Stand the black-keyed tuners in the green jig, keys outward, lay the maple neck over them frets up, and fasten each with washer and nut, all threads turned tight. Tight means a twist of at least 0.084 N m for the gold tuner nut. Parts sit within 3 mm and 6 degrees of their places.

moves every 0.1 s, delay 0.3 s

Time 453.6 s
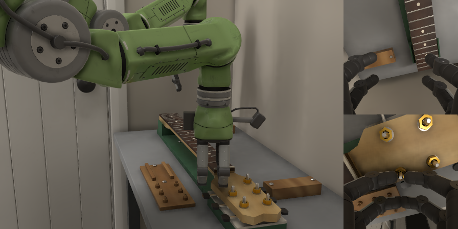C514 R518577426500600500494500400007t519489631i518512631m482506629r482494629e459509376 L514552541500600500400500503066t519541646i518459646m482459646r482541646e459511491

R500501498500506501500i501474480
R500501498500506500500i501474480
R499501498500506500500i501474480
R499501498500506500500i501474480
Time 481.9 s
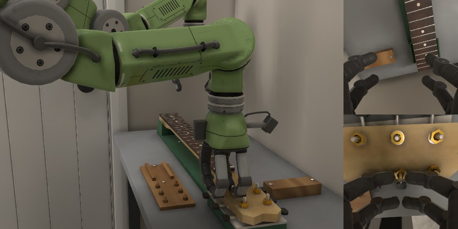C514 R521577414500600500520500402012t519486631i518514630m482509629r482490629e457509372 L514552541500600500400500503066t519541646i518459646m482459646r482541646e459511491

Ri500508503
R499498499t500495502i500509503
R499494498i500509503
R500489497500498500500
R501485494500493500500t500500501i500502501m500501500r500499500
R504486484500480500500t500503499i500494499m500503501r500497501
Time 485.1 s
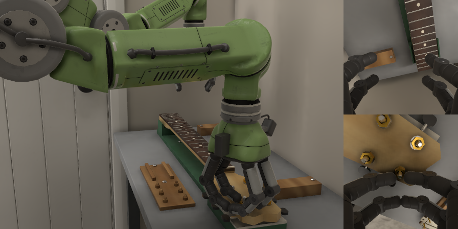C514 R525577400500600499571500430008t518487631i518512630m482507631r482493631e455507371 L514552541500600500400500503066t519541646i518459646m482459646r482541646e459511492

R499500500500503500500t501517488i500474481r500521484
R499500500500509500500m500479485
R498500501500517500500
R498500503500524500500
R498500503500528500500
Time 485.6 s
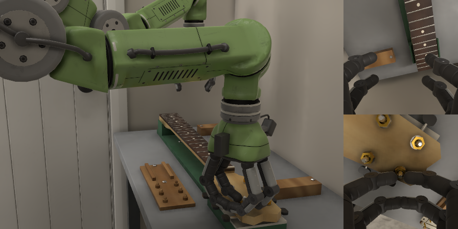C514 R525577401500600499570500428007t519488631i518512631m482505629r482495629e455507371 L514552541500600500400500503066t519541646i518459646m482459646r482541646e459511492

R499500503500530500500
R500500503500529500500
R500500502500527500500
R501500502500524500500
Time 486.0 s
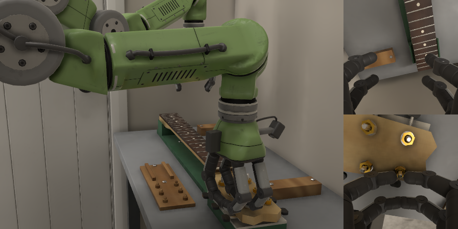C514 R524577402499600500542500409007t519488631i518511631m482505629r482495629e454509370 L514552541500600500400500503066t519541646i518459646m482459646r482541646e459511492

R501500501500521499500
R501500500500519499500
R502500500500517500500
R502500499500515500500
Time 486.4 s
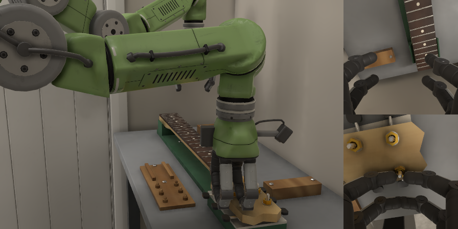C514 R524577404499600500503500400007t519488631i518511631m482505629r482495629e455510371 L514552541500600500400500503066t519541646i518459646m482459646r482541646e459511492

R502500498500513500500
R502500498500510500500
hold
hold
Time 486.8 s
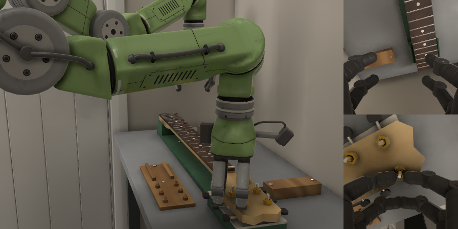C514 R524577405499600500478500402007t519488631i518511631m482505629r482495629e455511371 L514552541500600500400500503066t519541646i518459646m482459646r482541646e459511492

Rt499514491i501480486m500484489r500517488
Rt500505497i500492496m500494497r500506497
Rt500499500i500501500m500500501r500500501
Rt500498500m500501500r500499500
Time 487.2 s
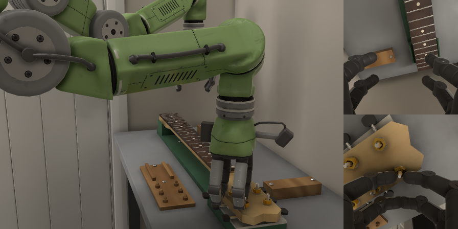C514 R524577406499600500470500404007t519488631i518511631m482505629r482495629e455512371 L514552541500600500400500503066t519541646i518459646m482459646r482541646e459511491

Rt500498500i500503500m500502499r500499499
Rt500498500i500504500m500502499r500498499
Rt500496500i500504500m500503499r500497499
Rt500496500r500497500
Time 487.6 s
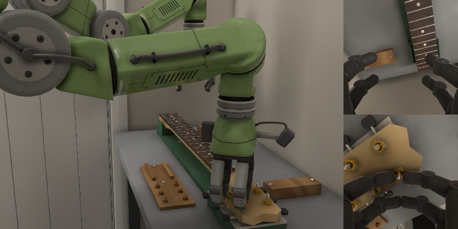C514 R524577405499600500470500405008t519486631i518511631m482506630r482493631e455512371 L514552541500600500400500503066t519541646i518459646m482459646r482541646e459511491

Rm500503500r500497500
Rt500502500m500505501r500495501
R499499499500499500500
R499498498500494500500t500503499i500500499m500503501
